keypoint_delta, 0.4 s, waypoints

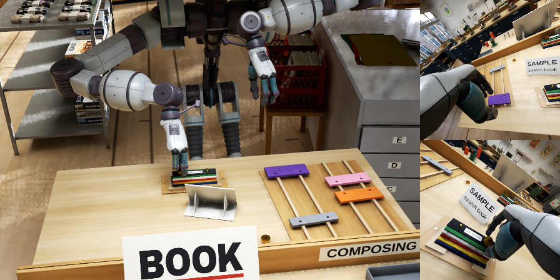R -117 946 1440, 0 100 0, 11 0 -99, 14, tips 13 34 154, 32 82 155, 9 55 87. L 163 753 1585, 0 100 -1, -49 0 87, 38, tips 21 -29 153, 30 -87 155, 6 -87 155. Base. Camera 1022, -1 50 86, 100 2 0

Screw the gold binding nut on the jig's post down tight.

R500500500501500486498500514t498519499i504481497m500500500 L500500500498500504502500496t500500500i500500500
